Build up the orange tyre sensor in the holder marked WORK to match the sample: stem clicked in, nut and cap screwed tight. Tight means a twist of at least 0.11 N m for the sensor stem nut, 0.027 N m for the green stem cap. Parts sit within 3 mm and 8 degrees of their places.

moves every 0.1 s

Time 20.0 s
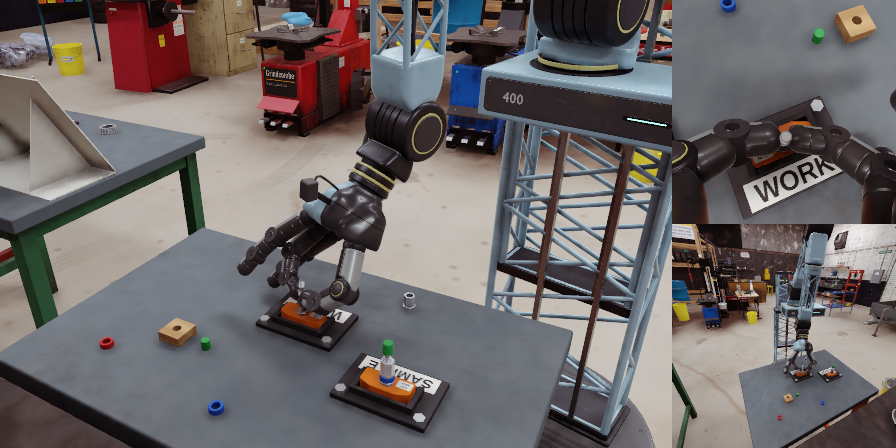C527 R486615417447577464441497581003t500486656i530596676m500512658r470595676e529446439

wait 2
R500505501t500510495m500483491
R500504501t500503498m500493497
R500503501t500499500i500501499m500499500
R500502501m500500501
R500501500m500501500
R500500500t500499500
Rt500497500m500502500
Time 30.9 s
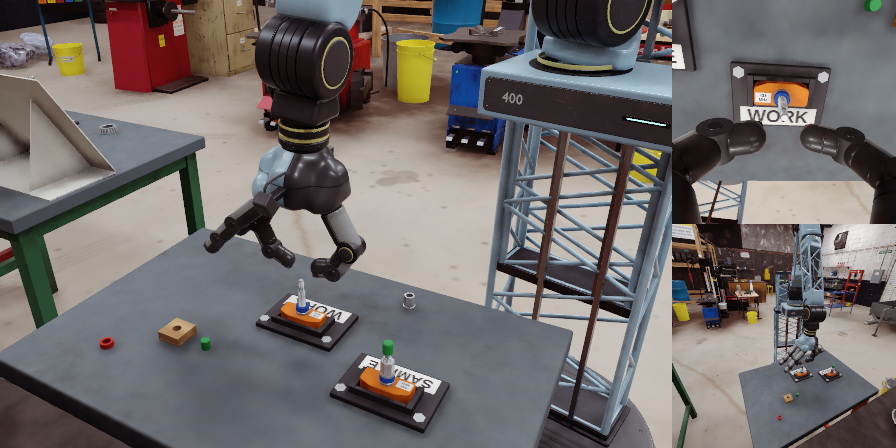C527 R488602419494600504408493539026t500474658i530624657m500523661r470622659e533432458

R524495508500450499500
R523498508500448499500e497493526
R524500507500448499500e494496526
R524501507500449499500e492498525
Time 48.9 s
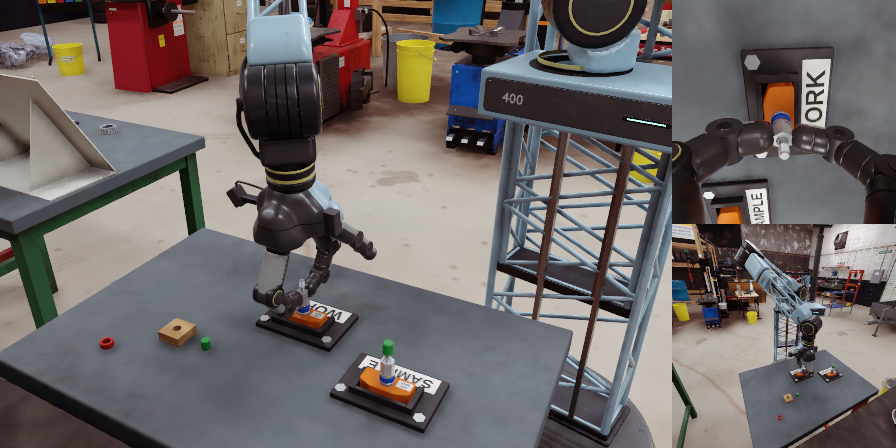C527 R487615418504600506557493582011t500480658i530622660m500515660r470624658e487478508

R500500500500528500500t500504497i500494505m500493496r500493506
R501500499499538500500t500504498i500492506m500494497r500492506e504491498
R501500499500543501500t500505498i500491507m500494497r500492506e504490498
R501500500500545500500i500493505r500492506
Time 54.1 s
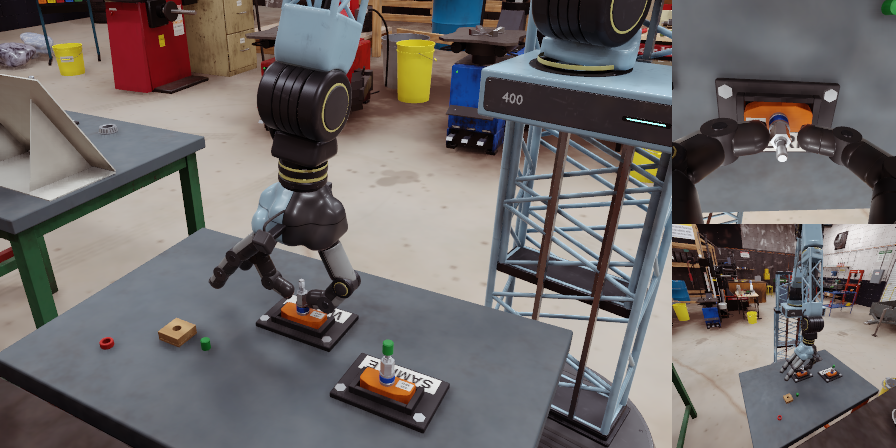C527 R486615418493600503407492537021t500477658i530618662m500521660r470615665e527441450

R500500499500441500500i500508494r500511491
R501500499500442500500e480503532
R501500499500445500500i500501499r500504496
R500500500500447499500i500503497r500503497
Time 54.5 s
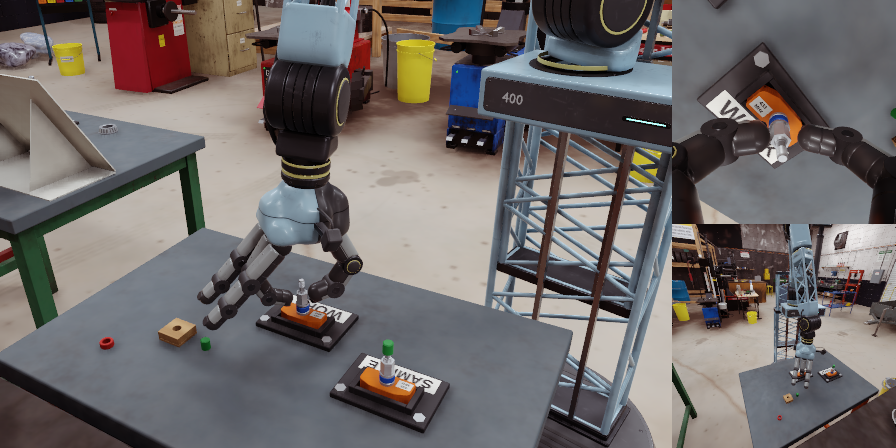C527 R486615417493600497410492456021t500477658i530622660m500521660r470620661e520442462

R501500500500449499500
R501500500500451500500r500503497e477511537
R501500500500452500500r500503497
R500500500500454499500r500503497
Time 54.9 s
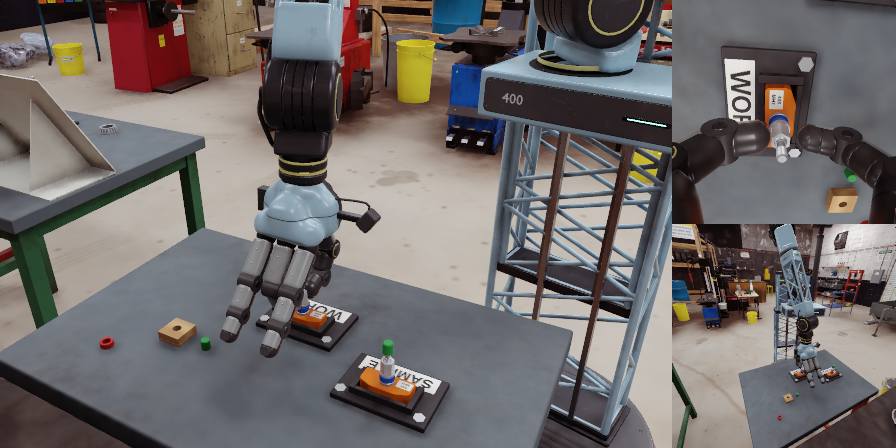C527 R486615417496600494462493408021t500477658i530622659m500521660r470618663e511446476

R500500500500455499500r500503497
R501501500500455499500r500503497
R502501500500455500500e480520530
R501500501500456500500r500505496
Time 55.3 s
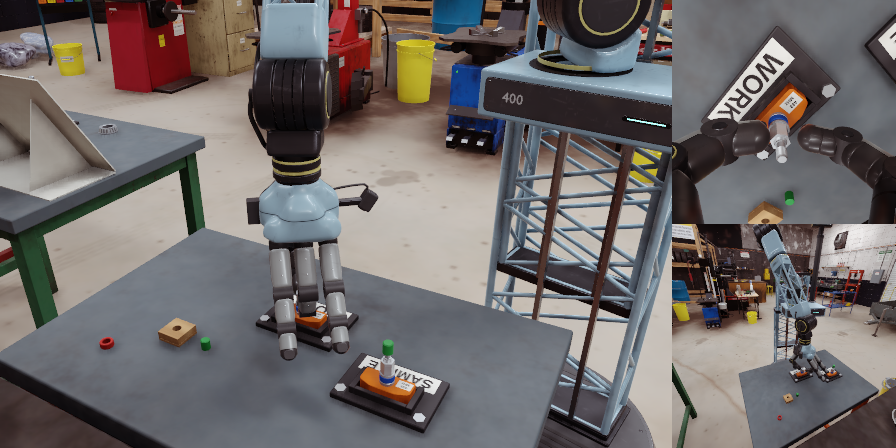C527 R487615417501600493525493404021t500477658i530622659m500521660r470616665e502453490

R500500501501456500500
R500500500501455499500r500506495e484522522
R501501500500455499500r500505496
R501501501500455499500r500505496e486522520
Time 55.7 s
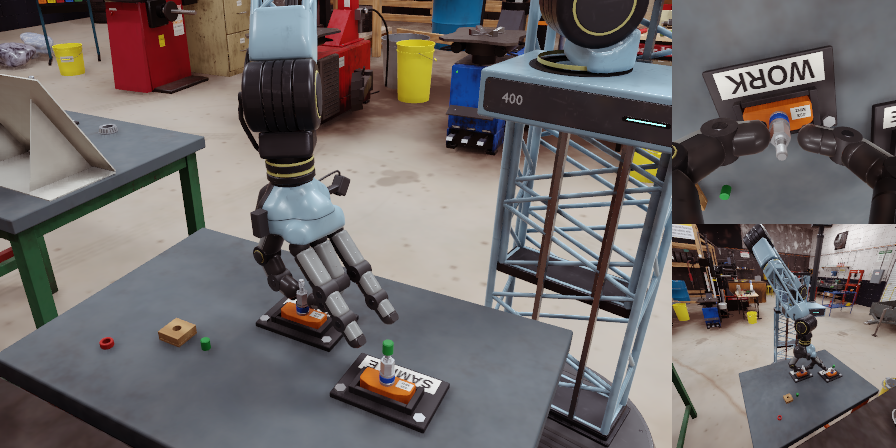C527 R487615418505600495578493438021t500477658i530622659m500521660r470622660e496461499

R500500501500456500500
R500500500500456500500e489520513
R500500501500455500500
R500500501501455500500r500502498e491517508
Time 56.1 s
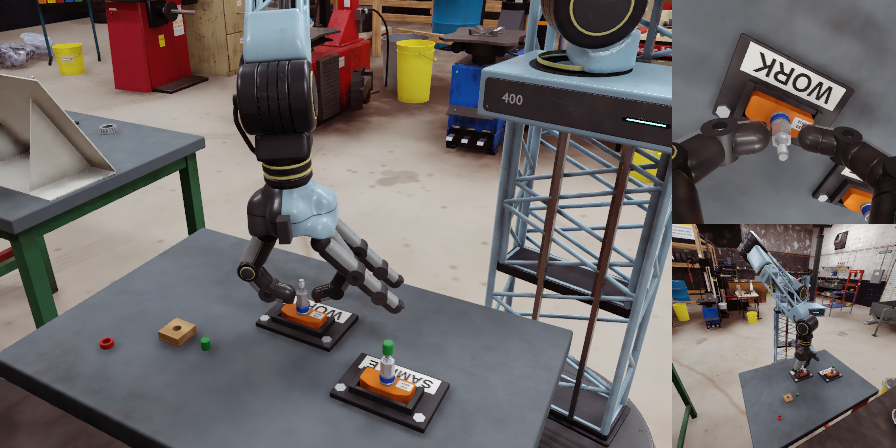C527 R487615418507600500600493498021t500477658i530622659m500521660r470623659e491470505

R500500501501455500500
R500501501500455500500
R500500501500454500500r500503497e493515505
R499500501501454500500
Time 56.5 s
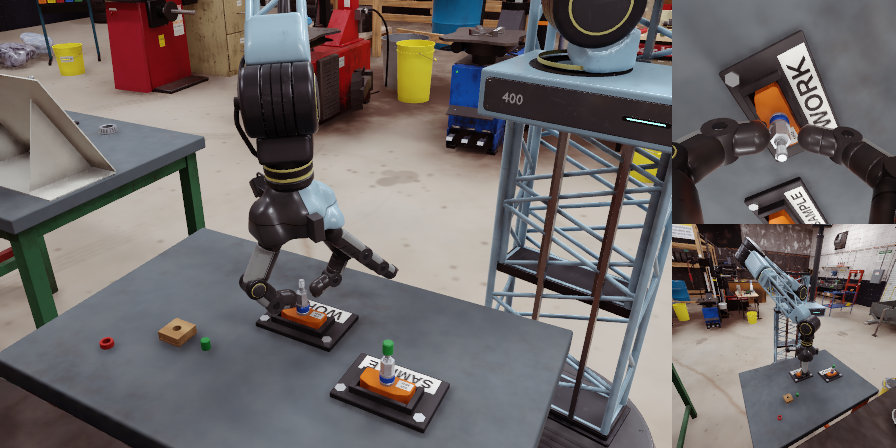C527 R487615419505600504580494560021t500477658i530622659m500521660r470623659e488476508

R499500500501454500500
R499500499500462500500e497509502
R500500500500479500500
hold
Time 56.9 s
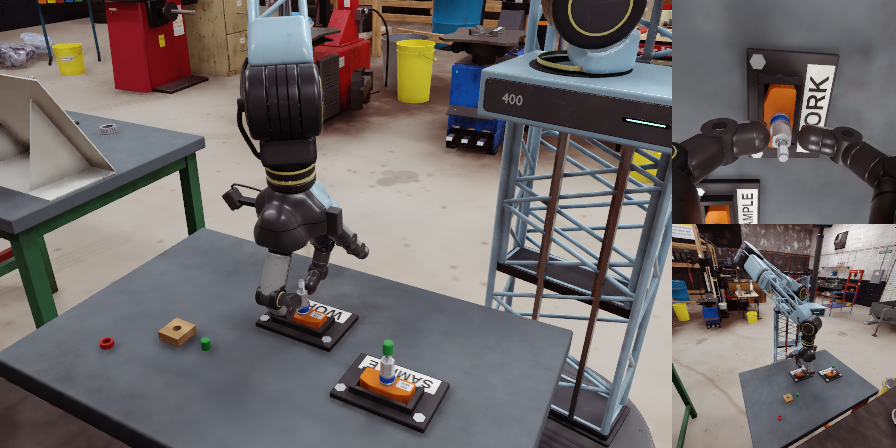C527 R486615419503600506546493588021t500477658i530622659m500521660r470623659e487480509

R501500500
hold
hold
R500500500500502500500t500501500i500502498m500499500r500502498
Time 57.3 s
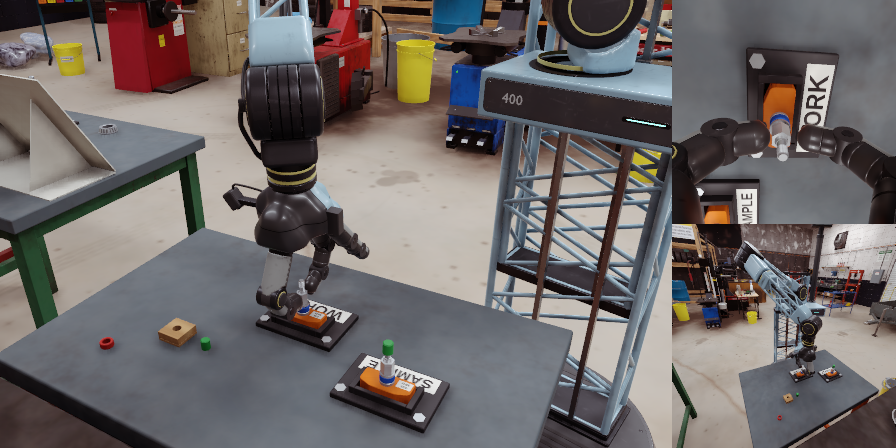C527 R487615419503600506547493588021t500477658i530622659m500521660r470623659e487479509

R500500499500503500500t500505500m500496500
R500500499500504500500
R500500500500505500500t500504500i500503497m500496500
R500500500500506500500t500503500m500495500
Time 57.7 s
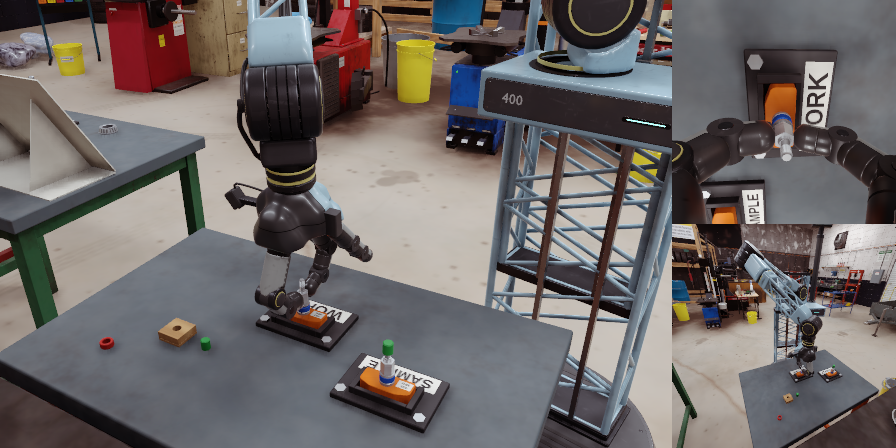C527 R487615418503600506553493585012t500481658i530621660m500517660r470622660e487479508

R500500500500509500500t500498500
R501500500500519500500t500499500m500499500e501497499
R501500500500530500500t500502498i500502498m500497498r500501499
R501500499499539500500t500504498i500498502m500495497r500497502e503492499
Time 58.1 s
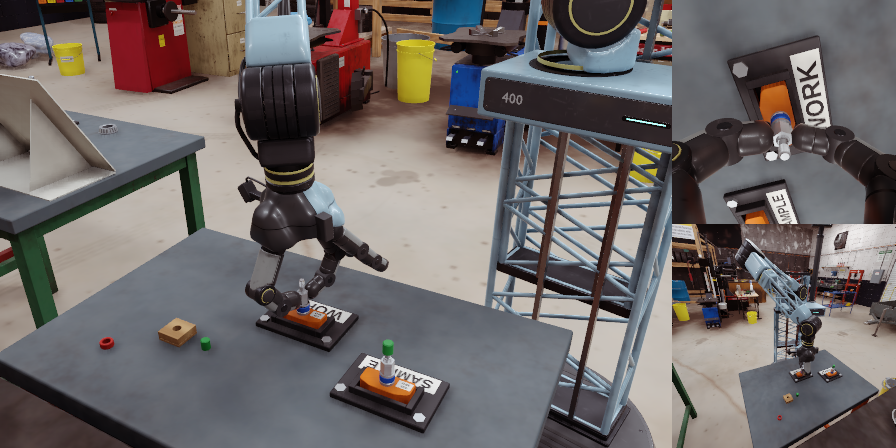C527 R487615418505600505577493564011t500480658i530620661m500515660r470621661e487477508

R500500499499543500500t500505498i500494505r500493505
R500500500500545500500t500505498i500493506m500493497r500493506e506488497
R501500499500546500500i500492506r500496503
R501500499500546500500i500494504r500498501e507486495
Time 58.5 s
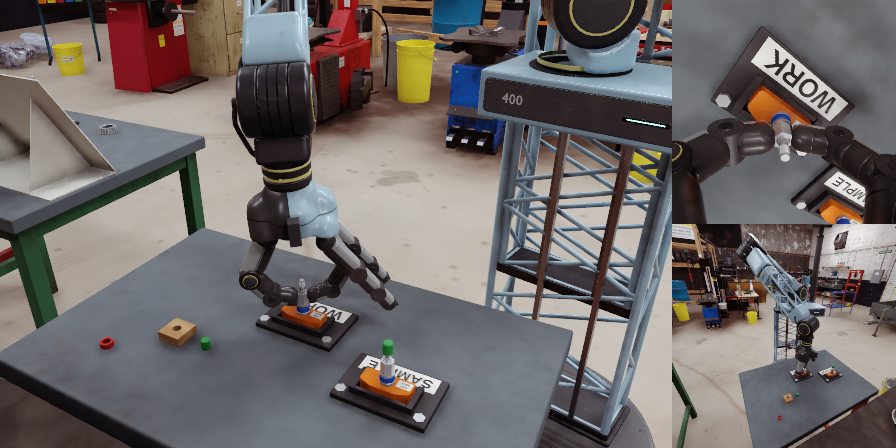C527 R487615418507600501599493512010t500482657i530613667m500514659r470611668e490472506

R501500499500545501500i500495503r500498502
R501500500500544500500i500496503r500496502e508484491
R501500499499543500500i500495503
R500500499499544500500r500499501e510483488
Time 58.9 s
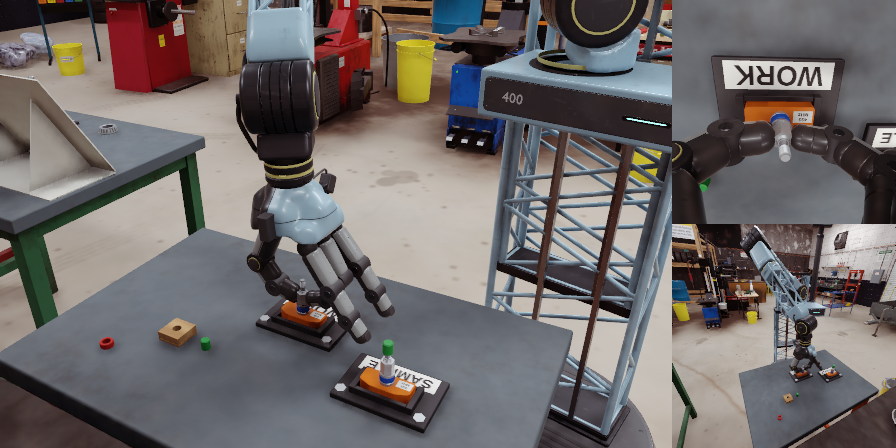C527 R487615418505600496582493443010t500481657i530605672m500514659r470603674e493465502

R500500499500544500500i500499501
R500500499500544500500i500498501e513481481
R500500499500543501500
R500500499500544501500i500499500e515481476
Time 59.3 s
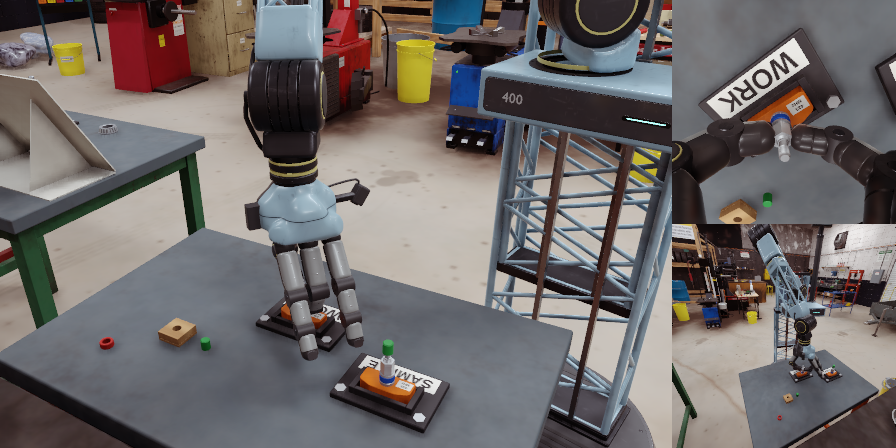C527 R487615417501600493533493406010t500481657i530603673m500514659r470606672e499457494

R500500499500544500500i500499500
R499500499499544500500i500498501
R499500499499544500500t500505498i500496502
R500500499500544501500
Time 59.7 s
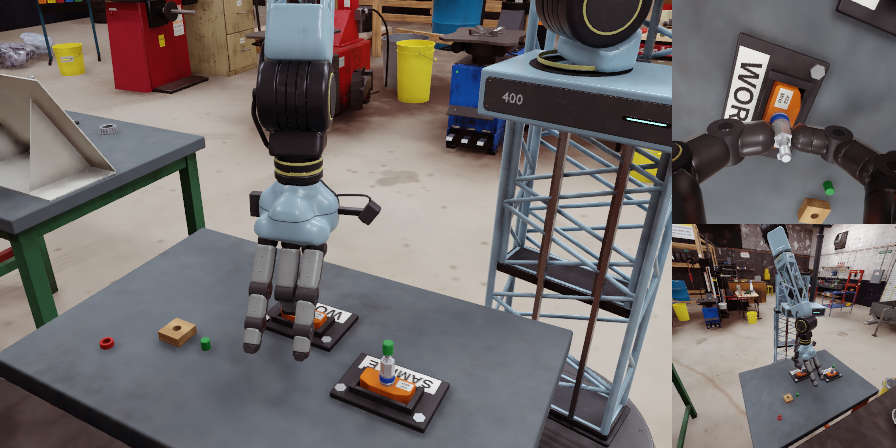C527 R486615417497600493470492405010t500481657i530600674m500514660r470606672e506449483

R500500499500545500500
R500500499500546500500i500497501e520488467
R499500500500548500500
R499500500500549501500
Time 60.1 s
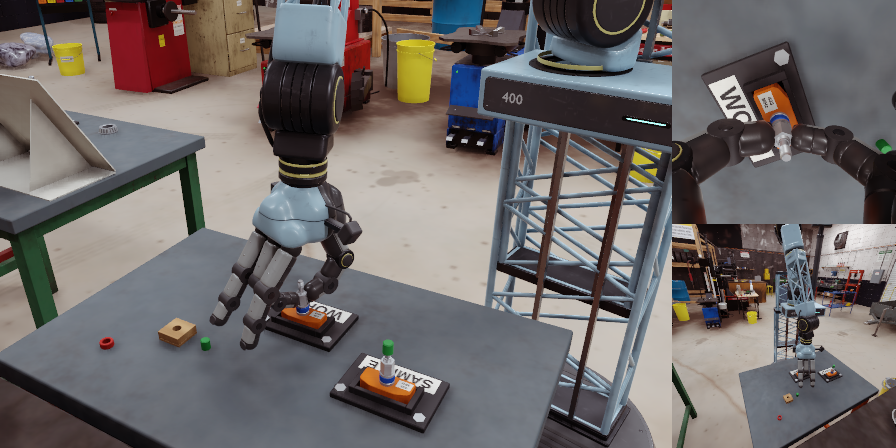C527 R486615417494600496417493445010t500481657i530597675m500514660r470606672e514444470

R499500500500552501500i500497501e522493465
R500500500500555500500
R499500501500557500500
R500500501500558500500
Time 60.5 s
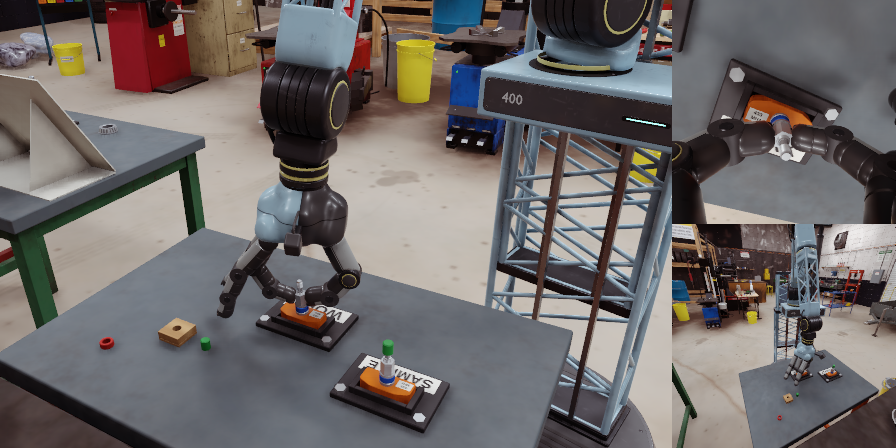C527 R486615418493600500401493511010t500482657i530594676m500514660r470606672e523441457

R500501501500559500500
R500501501500559500500e515502475
R500500501501559500500
R501500501501559500500
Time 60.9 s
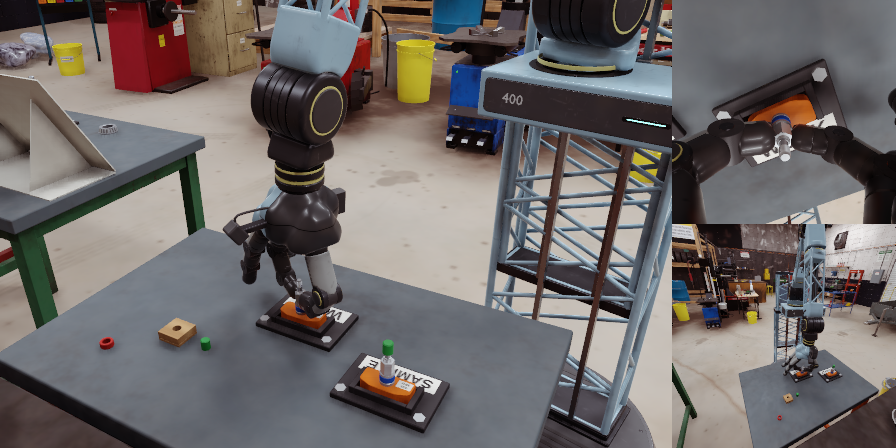C527 R486615418496600506453493588009t500482657i530594676m500514660r470606672e529442446

R501501501500559500500e510503481
R501501500500559500500
R501500500500559500500
R501500499500556500500e509503486
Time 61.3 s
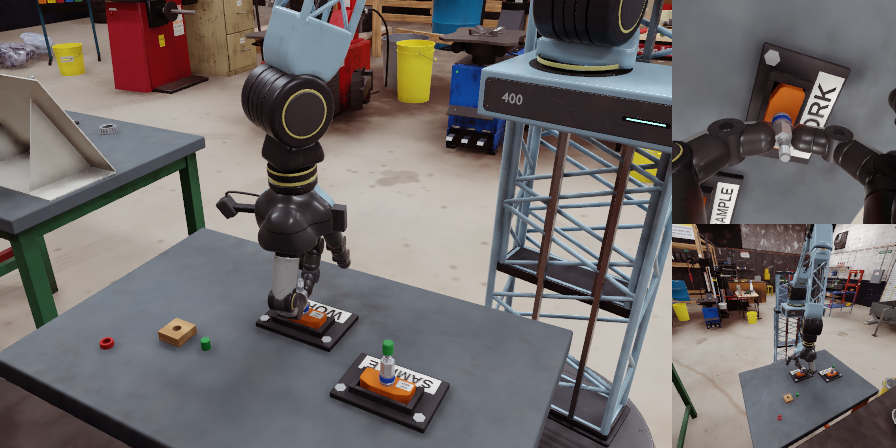C527 R487616419502600507536493593009t500482657i530594676m500514660r470606672e534443438

R501500500500537500500
R500500501500515500500
hold
hold
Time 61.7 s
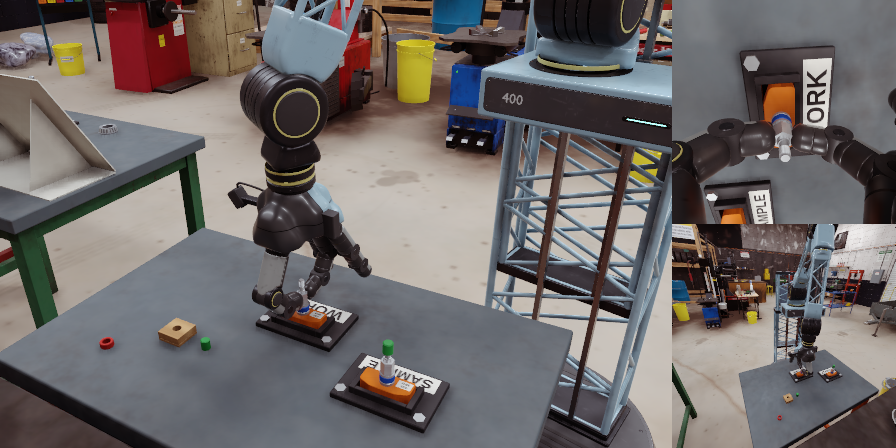C527 R487616419503600506556493582009t500482657i530594676m500514660r470606672e535443437

R500500500500498500500t500503498m500495497
R500499501500497500500t500501499m500498499r500501500
R500499501500496500500t500499500m500500501
R500499500500494500500m500501500
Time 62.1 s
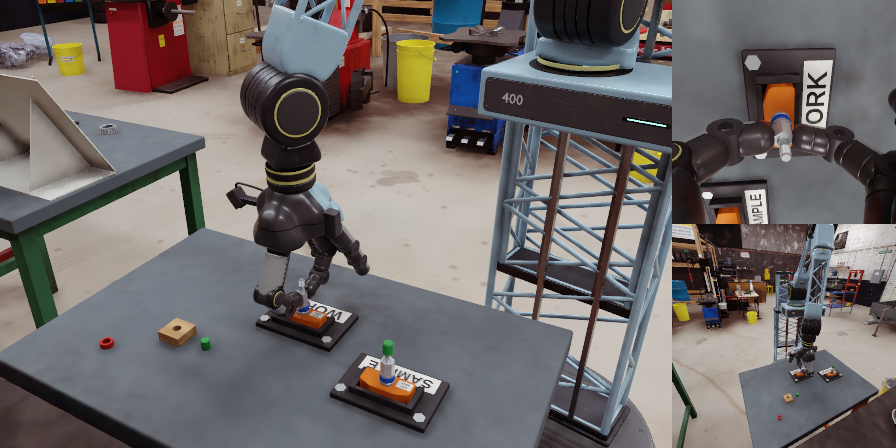C527 R487615419503600506553493585011t500481658i530594676m500515660r470606671e535443437

R500500500500487500500t500499500r500500501
R500500500500477500500t500499500m500501499
R499500501500461500500t500497500m500503500
R499500501500447500500t500495500m500504500r500499500e491497515
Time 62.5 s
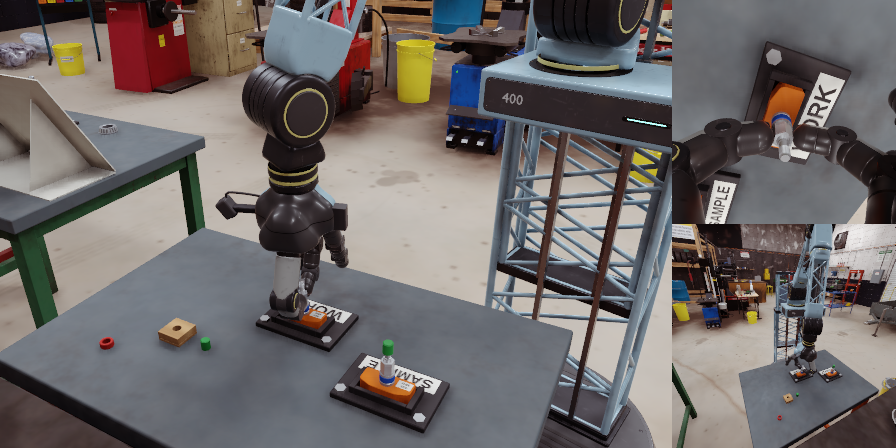C527 R486615419501600507513493599016t500479657i530594676m500518660r470605672e534443439

R499500500500441500500t500496500
R499499500500440500500t500498500i500502499r500503498e489496519
R499499499501440500500t500501500i500515492m500501500r500507496
R499500499500439501500t500501500i500517491m500501500r500514490e486498522
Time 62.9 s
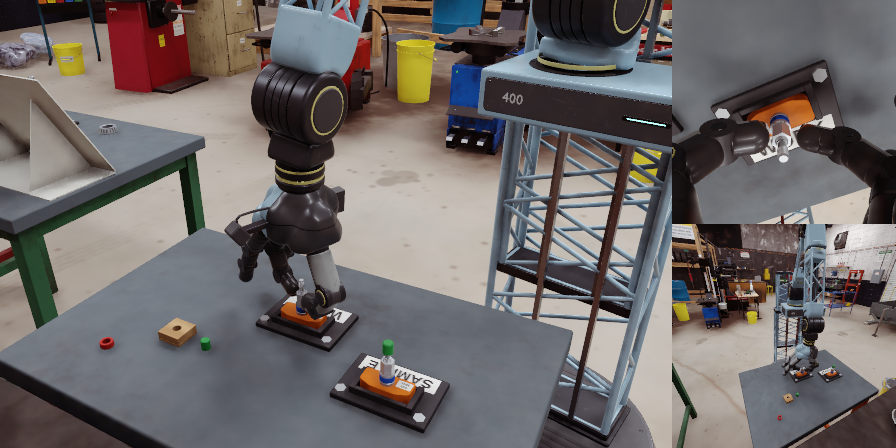C527 R486615418495600506432492573020t500477657i530603672m500520660r470606672e529441446

R500501499500439500500i500516490r500518486
R500500500500440500500i500515490r500514489
R500500499500442500500i500512491r500511491
R501500498500443500500i500509493e479503533
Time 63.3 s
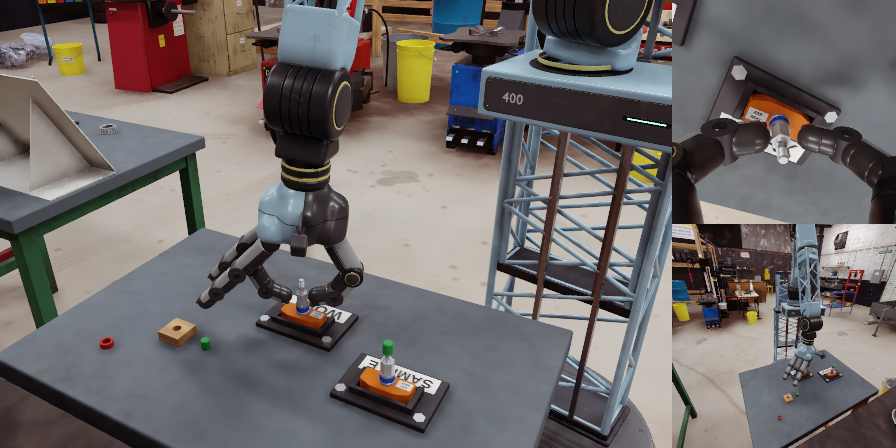C527 R486615418492600500400492495021t500477657i530621660m500521660r470622659e523441456

R501500500500444499500
R500500500500446499500i500505496
R500500500500449500500
R501500499500452500500i500502498
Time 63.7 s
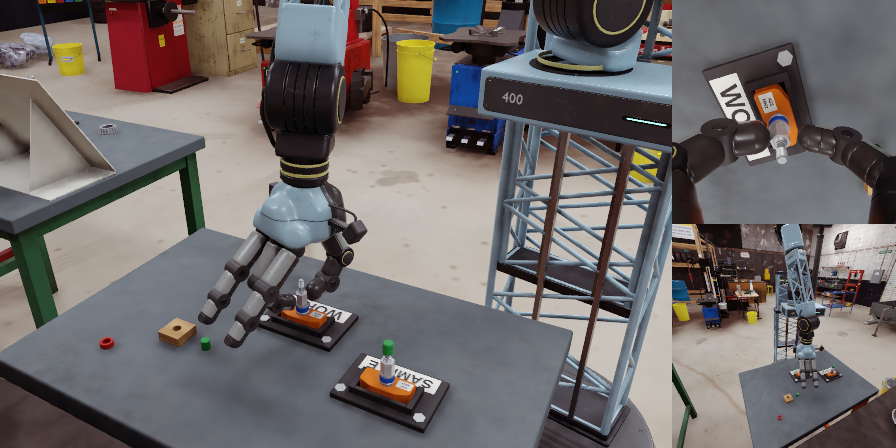C527 R486615417494600495432492427021t500477657i530624657m500521660r470624657e514444470

R501500500501454499500
R500500500501455499500e477516537
R501501500500455499500
R501500501500456499500
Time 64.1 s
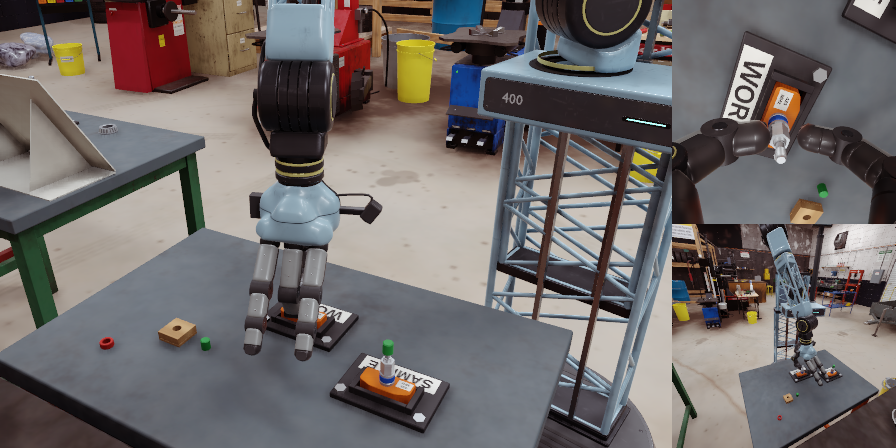C527 R487615417499600493491493401021t500477657i530624657m500521660r470624657e505450484

R501500501500457499500
R501501500500457500500e482520529
R500501500500457500500
R500500501500457500500
